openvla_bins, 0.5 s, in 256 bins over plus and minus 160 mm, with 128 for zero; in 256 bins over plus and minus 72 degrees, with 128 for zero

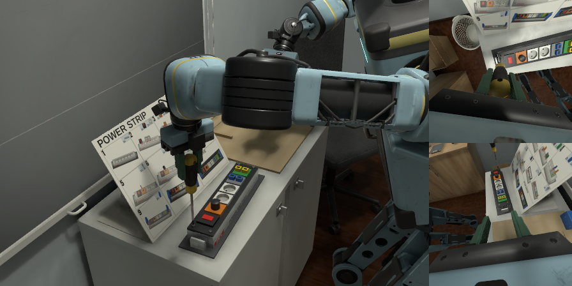R 173 -175 1274, -35 89 -28, -89 -22 41, 46. L -57 63 942, 1 86 52, 79 -33 52, 33. Base. Camera 753, -2 -86 -51

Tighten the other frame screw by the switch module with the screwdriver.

128 128 128 128 128 128 106 128 128 128 126 40 76 0 128 128 128
